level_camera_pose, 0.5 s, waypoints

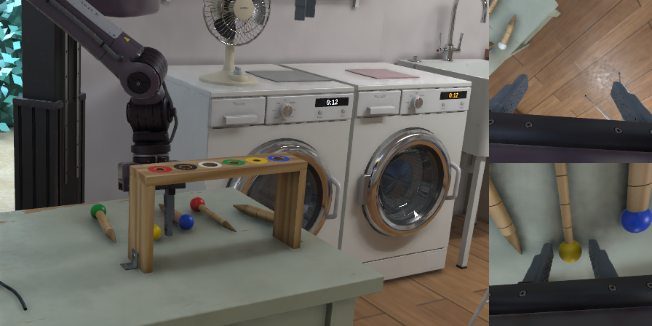R -133 468 1232, 8 98 -19, 93 0 37, 46. L 136 97 1604, 0 100 0, 26 0 97, 110. Camera 1267, 2 26 96, 100 -6 0
R467617558508598481593500537046 L534524651500600500526500597110

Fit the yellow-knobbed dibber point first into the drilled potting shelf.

R467617558508598480593500537000
